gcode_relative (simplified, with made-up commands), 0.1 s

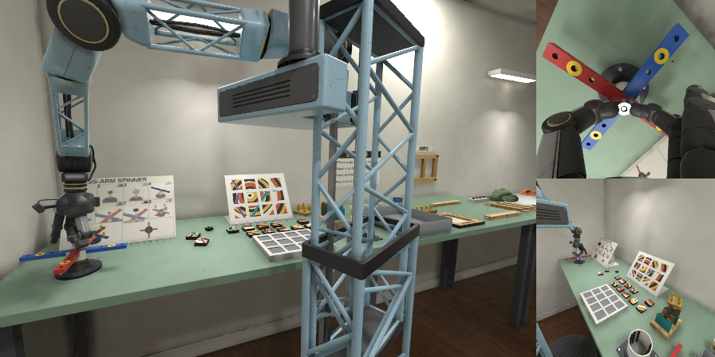R 632 483 81, 2 5 -100, 98 21 3, 14, tips 0 -22 157, 30 106 172, 0 15 159, -30 94 176. Base. Camera -340 553 392, 72 -68 -12, -69 -73 0

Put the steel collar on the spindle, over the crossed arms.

G91 G1 X0.0 Y0.3 Z-2.6 A0.0 B0.0 C0.0 S0.0
